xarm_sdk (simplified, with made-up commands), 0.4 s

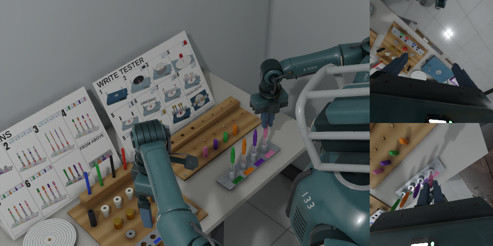R 278 -454 987, 0 -1 -100, -82 -57 0, 10. L 452 110 1203, 0 0 -100, 0 100 0, 110. Base. Camera 144 819 2134, 23 -71 -67, -96 -27 -4
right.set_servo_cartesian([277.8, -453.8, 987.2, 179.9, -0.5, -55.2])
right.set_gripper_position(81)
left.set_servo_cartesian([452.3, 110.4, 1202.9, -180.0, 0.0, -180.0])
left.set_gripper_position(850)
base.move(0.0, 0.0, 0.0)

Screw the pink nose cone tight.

right.set_servo_cartesian([280.8, -453.0, 985.2, 180.1, -0.3, -106.6])
right.set_gripper_position(50)
left.set_servo_cartesian([452.7, 110.3, 1203.1, -180.0, 0.0, -180.0])
